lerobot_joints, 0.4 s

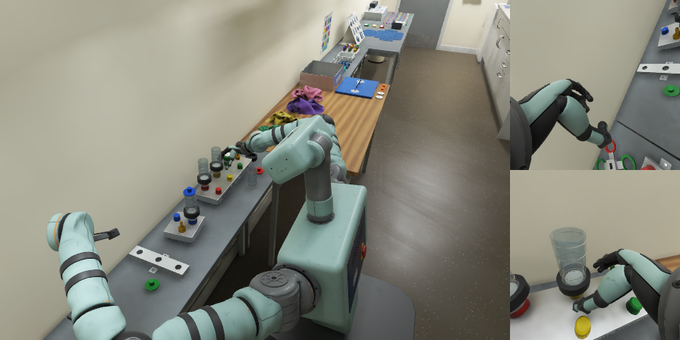R joints 79 94 -94 87 86 -12 82, 603 -486 903, 41 49 -77, 77 -64 0, 70, tips 13 -2 104, 18 81 105, 4 80 105. L joints 90 84 -59 95 119 -78 32, 574 295 1077, 0 0 -100, -90 44 0, 29, tips 13 -11 91, 13 -68 92, 5 -36 62. Torso joints 194. Base. Camera -52 687 1764, 33 -76 -56, -91 -40 2
{"right_j1.pos": 78.6, "right_j2.pos": 94.3, "right_j3.pos": -94.0, "right_j4.pos": 87.1, "right_j5.pos": 85.8, "right_j6.pos": -12.0, "right_j7.pos": 81.9, "right_grip.pos": 86, "right_thumb_x.pos": 13.2, "right_thumb_y.pos": -1.7, "right_thumb_z.pos": 104.3, "right_index_x.pos": 17.7, "right_index_y.pos": 80.7, "right_index_z.pos": 105.5, "right_middle_x.pos": 3.6, "right_middle_y.pos": 80.3, "right_middle_z.pos": 105.0, "left_j1.pos": 90.4, "left_j2.pos": 83.8, "left_j3.pos": -58.9, "left_j4.pos": 95.4, "left_j5.pos": 119.0, "left_j6.pos": -78.4, "left_j7.pos": 31.7, "left_grip.pos": 36, "left_thumb_x.pos": 13.0, "left_thumb_y.pos": -10.7, "left_thumb_z.pos": 90.9, "left_index_x.pos": 12.9, "left_index_y.pos": -67.6, "left_index_z.pos": 91.6, "left_middle_x.pos": 5.2, "left_middle_y.pos": -36.3, "left_middle_z.pos": 61.9, "t1.pos": 193.6, "forward.pos": 0.0, "left.pos": 0.0, "turn_left.pos": 0.0}

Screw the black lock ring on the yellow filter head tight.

{"right_j1.pos": 78.9, "right_j2.pos": 89.2, "right_j3.pos": -92.9, "right_j4.pos": 78.6, "right_j5.pos": 103.7, "right_j6.pos": -13.8, "right_j7.pos": 64.8, "right_grip.pos": 73, "right_thumb_x.pos": 13.3, "right_thumb_y.pos": -0.9, "right_thumb_z.pos": 104.4, "right_index_x.pos": 17.7, "right_index_y.pos": 80.1, "right_index_z.pos": 105.2, "right_middle_x.pos": 3.5, "right_middle_y.pos": 80.2, "right_middle_z.pos": 105.0, "left_j1.pos": 90.4, "left_j2.pos": 83.7, "left_j3.pos": -59.0, "left_j4.pos": 95.2, "left_j5.pos": 119.0, "left_j6.pos": -78.4, "left_j7.pos": 31.6, "left_grip.pos": 35, "left_thumb_x.pos": 12.9, "left_thumb_y.pos": -10.2, "left_thumb_z.pos": 90.8, "left_index_x.pos": 13.0, "left_index_y.pos": -68.3, "left_index_z.pos": 92.0, "left_middle_x.pos": 5.2, "left_middle_y.pos": -36.3, "left_middle_z.pos": 62.1, "t1.pos": 193.6, "forward.pos": 0.0, "left.pos": 0.0, "turn_left.pos": 0.0}
